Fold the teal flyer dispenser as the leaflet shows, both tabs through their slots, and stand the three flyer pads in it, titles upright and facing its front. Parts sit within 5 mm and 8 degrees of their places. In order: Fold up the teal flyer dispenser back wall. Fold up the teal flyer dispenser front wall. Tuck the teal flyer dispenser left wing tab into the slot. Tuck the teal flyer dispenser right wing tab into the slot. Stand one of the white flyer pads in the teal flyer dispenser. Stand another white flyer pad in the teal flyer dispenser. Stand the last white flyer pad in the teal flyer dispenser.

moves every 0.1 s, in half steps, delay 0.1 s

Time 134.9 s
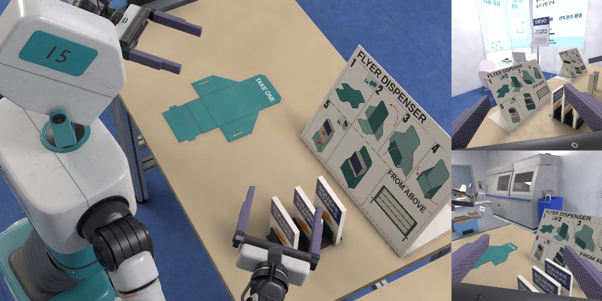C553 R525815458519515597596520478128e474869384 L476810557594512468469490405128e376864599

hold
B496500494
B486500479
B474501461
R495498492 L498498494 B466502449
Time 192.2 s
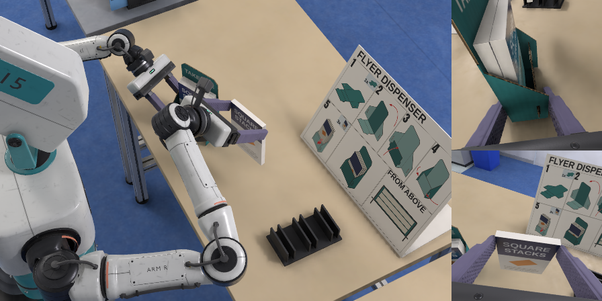C553 R505835528557563553568500427104e495818425 L470888569563562453440500420058e354860594

R423492568502486500500
R423494568500488498500
R427498570500488500500
R429502573502488500500
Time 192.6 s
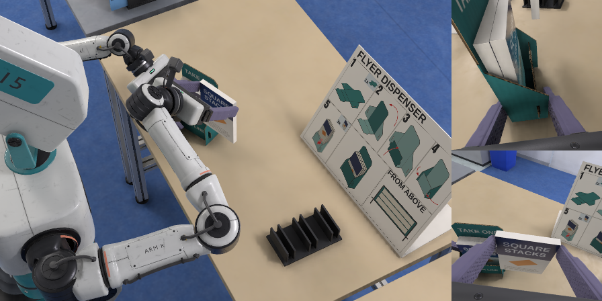C553 R488834543552563558575499434104e492814441 L470888569563562453440500420058e354860594

R435506571502492500500
R443508568500494500500
R458506553500494500500
R471504536
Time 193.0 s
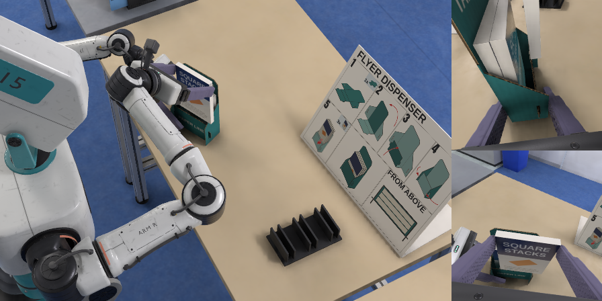C553 R474835558548563561578500438104e485812457 L470888569563562453440500420058e354860594

R485502517502498500500
hold
hold
hold
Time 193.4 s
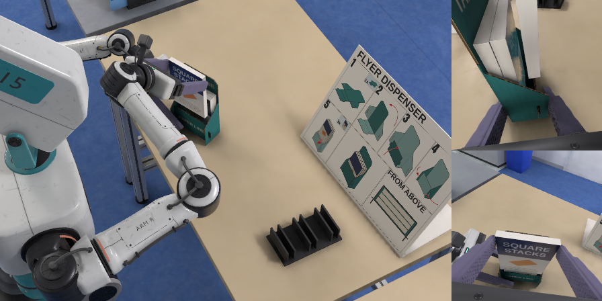C553 R471836561547563562579500439104e482812461 L470888569563562453440500420058e354860594

R506514506
R511530511
R509536511500502500500
R504536506
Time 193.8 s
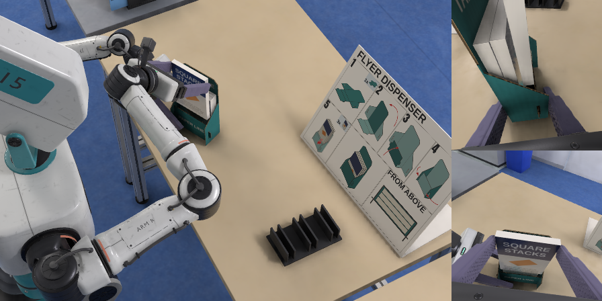C553 R473840563548563562579500439104e482814461 L470888569563562453440500420058e354860594

R500534502
R500538500
R500550500
R500558500
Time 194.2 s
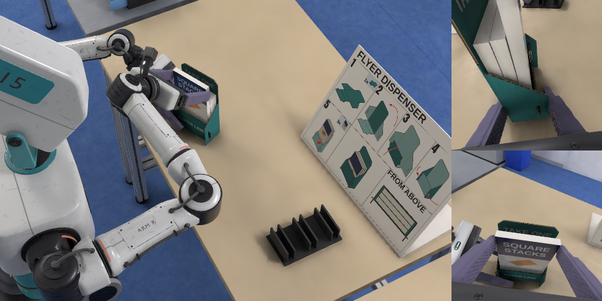C553 R473848563548563561579500438104e483818461 L470888569563562453440500420058e354860594

R500550500
R500538500
R500528498
R500522500500500500516
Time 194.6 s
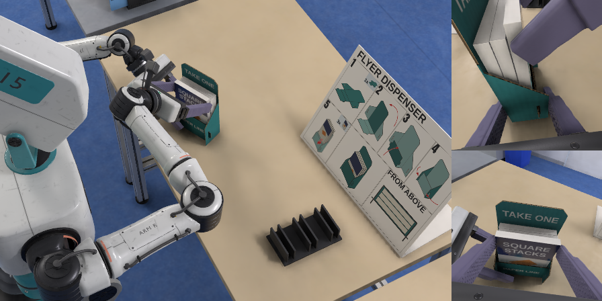C553 R473859563548563561579500438104e483824460 L470888569563562453440500420058e354860594

hold
hold
R500502500
hold
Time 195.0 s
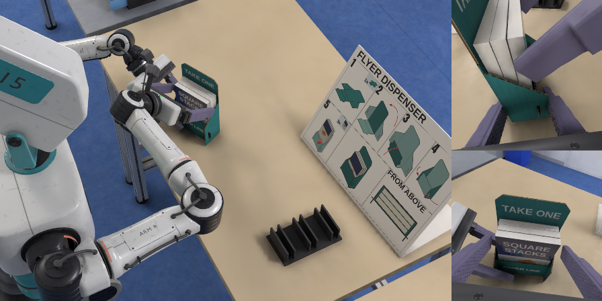C553 R473861563548563561579500438120e483825460 L470888569563561453440500420058e354860594

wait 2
R491488489500500500508 L498508500500500502540
R486474473 L498508500500500502540
R501462454 L498508500500500502540
R522460440 L500508500500502502540
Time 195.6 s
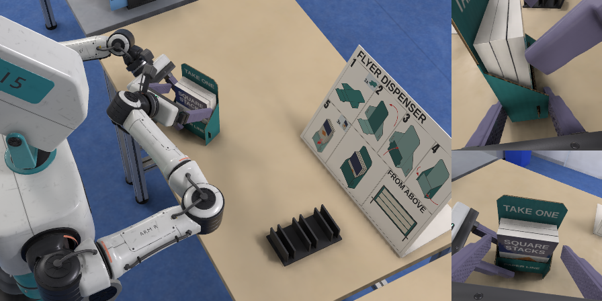C553 R471858560548563561579500438128e484824459 L470888568563562453440501420058e354860594

R547464434 L502502500500500500540
R565470433 L498498502500500500531
R572476437 L487488511
R566478441498500500500 L472474522
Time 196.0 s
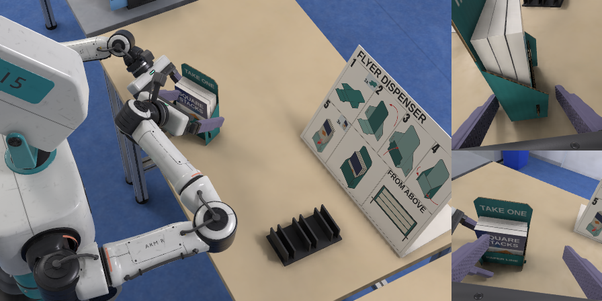C553 R480850546548563562579500438128e491822444 L470889569563562453440500420102e354860594

R551482454 L454456533
R534488469 L443444542
R517494485 L439440547e458474497
Re502494494 L441442544
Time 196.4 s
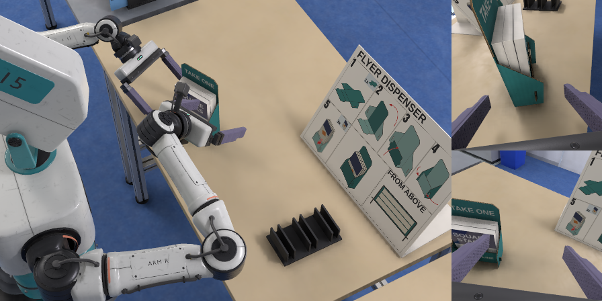C553 R492846536548563561579500439128e494821430 L460880576563562453440500420128e345852595

L452454536
L468468524
R502502500 L485484513
L496496504
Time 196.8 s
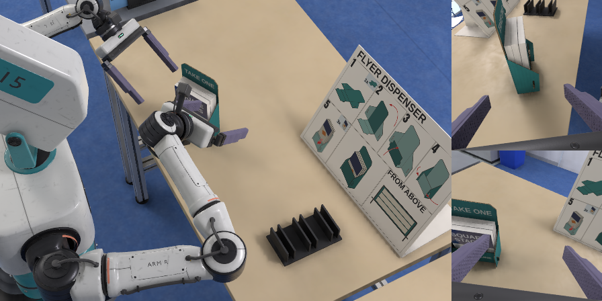C553 R493846536548563561579500439128e494820429 L450870583563562453440500420128e340851593

hold
hold
hold
hold
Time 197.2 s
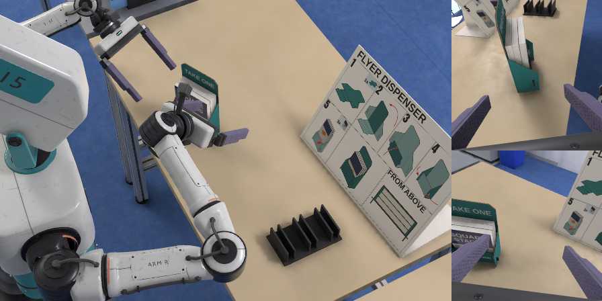C553 R493846536548563561579500438128e494820429 L450869584563562453440500420128e340851593

hold
hold
hold
hold
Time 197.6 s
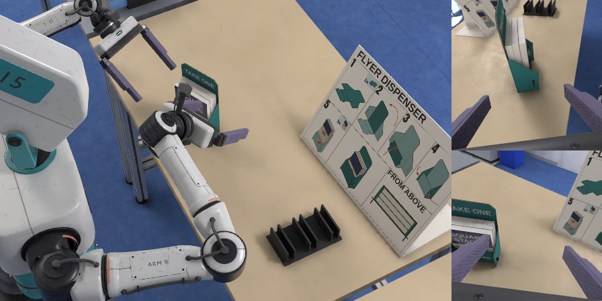C553 R493846536548563561579500438128e494820429 L450869584563562453440500420128e340851593

done
